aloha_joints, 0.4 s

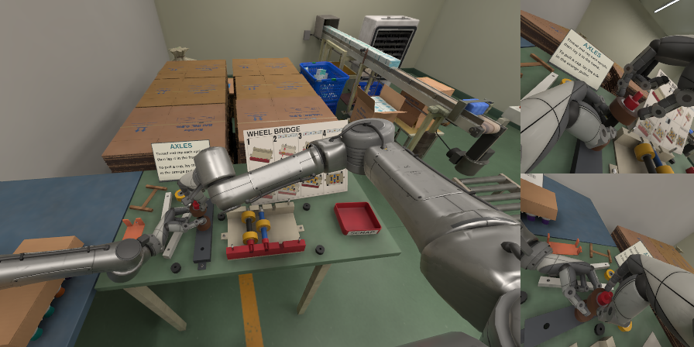R joints 75 30 -86 113 39 -62 70, 568 108 149, 0 0 -100, 75 66 0, 19, tips 15 26 134, 16 76 136, 7 47 80, -11 43 71. L joints 50 62 -89 119 132 35 15, 566 112 82, 19 -94 -29, -98 -19 0, 11, tips 16 -37 134, 25 -63 135, 6 -65 135, -11 -47 60. Torso joints 800. Base. Camera 138 -13 663, 71 -13 -69, -18 -98 0
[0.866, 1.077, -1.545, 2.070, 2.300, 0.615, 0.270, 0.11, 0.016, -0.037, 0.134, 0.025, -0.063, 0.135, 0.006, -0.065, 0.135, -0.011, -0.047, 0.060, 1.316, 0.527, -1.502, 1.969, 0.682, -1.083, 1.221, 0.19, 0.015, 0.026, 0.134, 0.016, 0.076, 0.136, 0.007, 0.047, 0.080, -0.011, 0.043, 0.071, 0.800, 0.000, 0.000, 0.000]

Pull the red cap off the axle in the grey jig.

[0.865, 1.077, -1.545, 2.070, 2.300, 0.615, 0.271, 0.01, 0.017, -0.068, 0.120, 0.022, -0.046, 0.128, 0.006, -0.050, 0.128, -0.011, -0.047, 0.060, 1.317, 0.527, -1.501, 1.968, 0.683, -1.083, 1.220, 0.12, 0.016, 0.030, 0.134, 0.016, 0.070, 0.136, 0.007, 0.047, 0.080, -0.011, 0.043, 0.071, 0.800, 0.000, 0.000, 0.000]
